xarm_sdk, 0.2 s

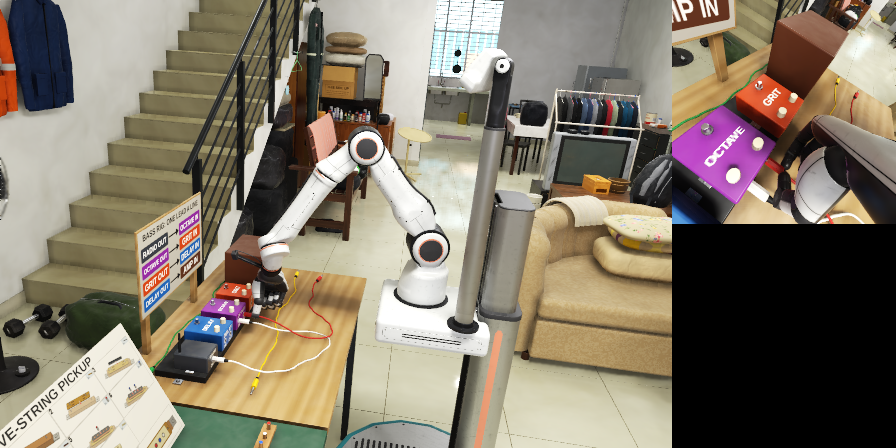R 585 37 37, 13 32 -94, 10 -95 -31, 0, tips 22 53 154, 26 78 156, 9 64 89, -14 61 80, -31 60 72. Base. Camera 131 1516 910, 13 -94 -33, -98 -16 6
arm.set_servo_cartesian([585.3, 36.8, 37.0, -161.9, -8.7, 3.4])
arm.set_gripper_position(0)
arm.move_thumb(22.4, 52.8, 154.1)
arm.move_index(26.1, 78.3, 156.0)
arm.move_middle(9.1, 63.6, 89.2)
arm.move_ring(-14.1, 60.7, 79.9)
arm.move_little(-31.3, 59.6, 72.2)
base.move(0.0, 0.0, 0.0)

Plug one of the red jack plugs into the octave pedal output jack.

arm.set_servo_cartesian([586.7, 39.0, 37.3, -161.9, -8.7, 3.7])
arm.move_thumb(27.1, 70.8, 145.0)
arm.move_index(30.1, 61.1, 146.4)
arm.move_middle(9.1, 63.6, 89.1)
arm.move_ring(-14.2, 61.0, 79.7)
arm.move_little(-30.8, 59.6, 72.1)
base.move(-0.1, 0.0, 0.0)
